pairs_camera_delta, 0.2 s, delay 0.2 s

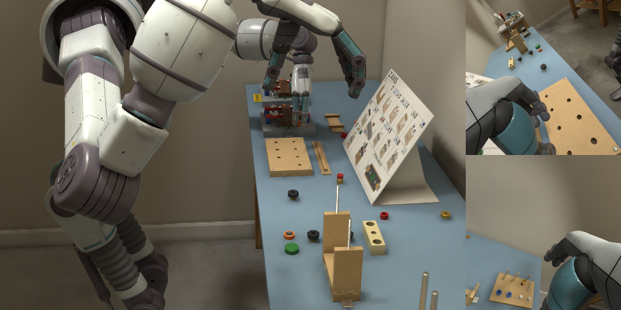R 131 -122 1064, 4 90 43, 97 7 -24, 119, tips 21 -14 152, 30 130 154, 6 130 155. L 214 -126 2085, 0 89 46, -5 -46 89, 39, tips 22 -28 153, 34 -88 154, 9 -88 154. Base. Camera 1696, -3 -91 -42

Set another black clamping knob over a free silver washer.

R: position x=+0 y=+0 z=+0 thumb thumb_x=+0 thumb_y=+0 thumb_z=+0 index index_x=+0 index_y=+0 index_z=+0 middle middle_x=+0 middle_y=+0 middle_z=+0 | L: position x=-14 y=+51 z=-88 rotation rx=-1.2 ry=-15.6 rz=-8.1 grip=-1 thumb thumb_x=+0 thumb_y=+0 thumb_z=+0 middle middle_x=+0 middle_y=+0 middle_z=+0 | base forward=+0 left=+0 turn_left=+0.0
